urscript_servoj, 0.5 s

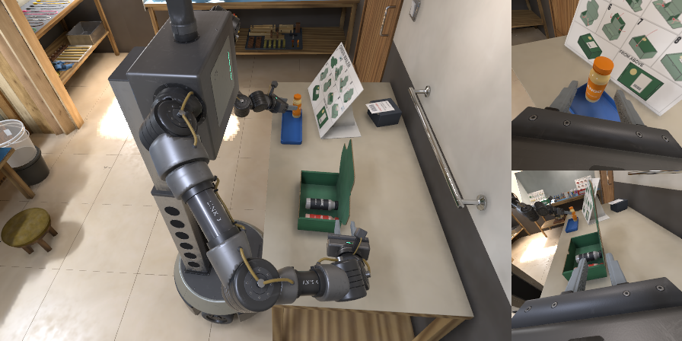R joints 49 47 -71 76 -42 44 26, 514 -203 968, 0 95 -31, 100 0 1, 34. L joints -34 36 -24 113 67 -35 31, 287 525 876, 64 61 -47, 70 -72 0, 68. Torso joints 877. Base. Camera 368 -776 1821, -14 66 -74, 99 15 -5
servoj([0.8466, 0.8134, -1.2445, 1.3207, -0.7357, 0.7749, 0.4566]) # right
rq_move(176) # right
servoj([-0.5922, 0.6353, -0.4241, 1.9754, 1.1621, -0.6034, 0.5338]) # left
rq_move(99) # left
set_torso([0.877])
set_base([0.000, 0.000, 0.0000])

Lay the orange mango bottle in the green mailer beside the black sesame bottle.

servoj([0.8471, 0.8129, -1.2450, 1.3195, -0.7358, 0.7754, 0.4561]) # right
servoj([-0.5010, 0.6676, -0.4109, 1.8111, 1.0241, -0.6187, 0.6967]) # left
rq_move(164) # left
